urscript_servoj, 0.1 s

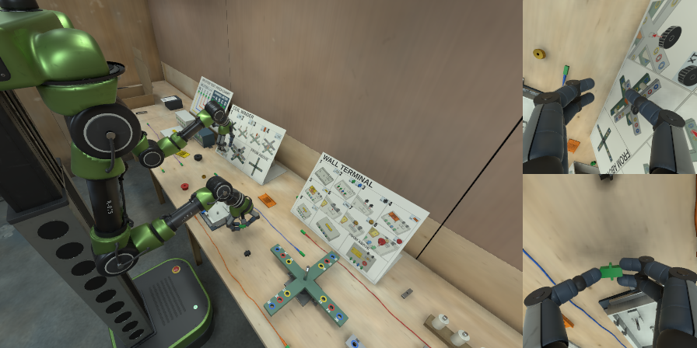R joints -1 -20 126 -17 -67 -156, 398 -245 28, 2 -1 -100, -93 37 -3, 20, tips 0 -19 129, 12 20 131, -12 16 130. L joints -6 15 104 -16 -84 -157, 593 199 116, -3 -1 -100, 93 35 -3, 43, tips 0 30 146, 12 -30 147, -12 -30 147. Torso joints 637. Base. Camera 64 -772 780, 49 62 -61, 79 -61 2
servoj([-0.0218, -0.3537, 2.1962, -0.2898, -1.1737, -2.7212]) # right
rq_move(214) # right
set_thumb([0.000, -0.019, 0.129]) # right
set_index([0.012, 0.020, 0.131]) # right
set_middle([-0.012, 0.016, 0.130]) # right
servoj([-0.1006, 0.2704, 1.8106, -0.2846, -1.4681, -2.7401]) # left
rq_move(168) # left
set_thumb([0.000, 0.030, 0.146]) # left
set_index([0.012, -0.030, 0.147]) # left
set_middle([-0.012, -0.030, 0.147]) # left
set_torso([0.637])
set_base([0.000, 0.000, 0.0000])

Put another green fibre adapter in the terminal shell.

servoj([-0.0213, -0.3582, 2.1445, -0.2968, -1.1197, -2.7040]) # right
rq_move(222) # right
set_thumb([0.000, -0.017, 0.128]) # right
set_index([0.012, 0.016, 0.129]) # right
set_middle([-0.012, 0.017, 0.130]) # right
rq_move(166) # left
set_thumb([0.000, 0.031, 0.146]) # left
